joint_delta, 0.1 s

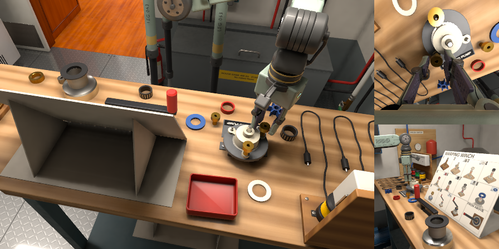R joints -88 110 84 97 70 94 20, 632 303 91, 0 0 -100, -51 -86 0, 30. Torso joints 618. Base. Camera 1083 185 587, -63 -10 -77, -18 98 2

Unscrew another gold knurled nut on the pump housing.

R501488491500511510606500 B500500500
